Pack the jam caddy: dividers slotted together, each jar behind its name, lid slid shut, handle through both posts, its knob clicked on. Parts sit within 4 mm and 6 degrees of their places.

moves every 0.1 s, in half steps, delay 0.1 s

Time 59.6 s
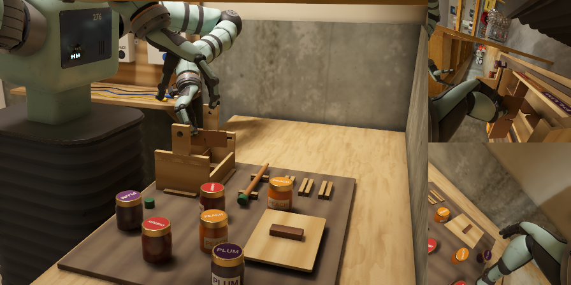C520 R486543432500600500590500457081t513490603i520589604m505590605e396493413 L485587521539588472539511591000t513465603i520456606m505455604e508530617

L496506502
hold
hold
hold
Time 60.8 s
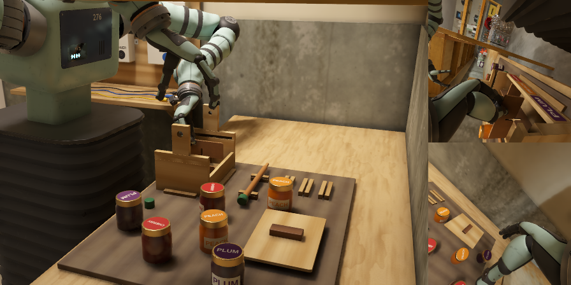C520 R486543432500600500590500457081t513490603i520589604m505590605e396493413 L484593521533589470540516590000t513465603i520456606m505455604e506534619

L499522501
L499526501
L499530501e496520496
L499530501e496518496
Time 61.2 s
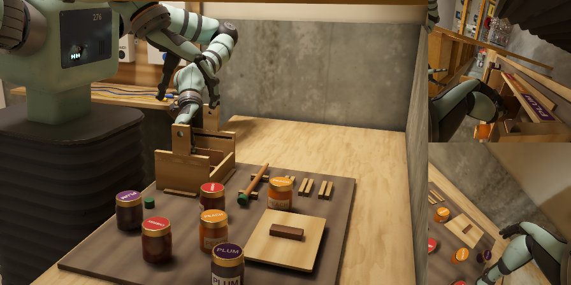C520 R486543432500600500590500457081t513490603i520589604m505590605e396493413 L484599521534589470540516590000t513465603i520456606m505455604e505539619

L499518501
hold
Lt505465477i493523487
hold
hold
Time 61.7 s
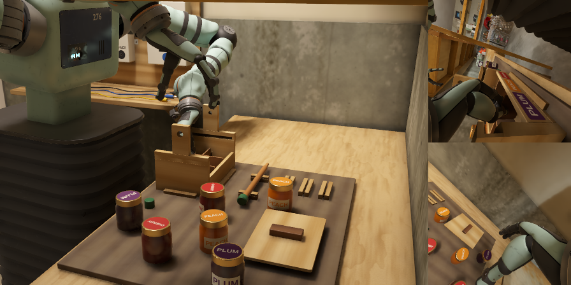C520 R486543432500600500590500457081t513490603i520589604m505590605e396493413 L484602521534589470540516590000t512465603i520456606m505455604e504541619

R500498506503500500500
R503500517511502497500
R508502535521504492500
R512502552531508491500e507506498
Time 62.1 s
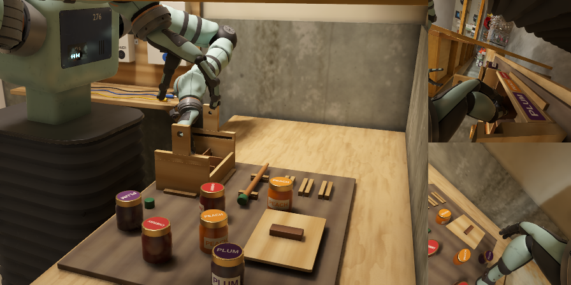C520 R487543433501600504590501456081t513490603i520589604m505590605e396494413 L484602521534589470540516590000t512465603i521457606m505455604e504541619

R516500567545510490500e511506500
R518496583558514491500e513510498
R519490597569518491500e514518497
R518480607583522493500e516518498
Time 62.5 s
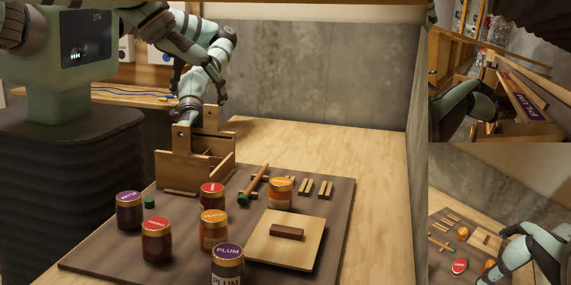C520 R491544449509593536586510451081t513490603i520589604m506590605e399495413 L484602521534589470540516590000t512465603i521457606m505455604e504541619

R516468611596528500500e514518497
R515452610608532505500e518526498
R516436603616534513500e517528497
R516426589628536524500e521532498
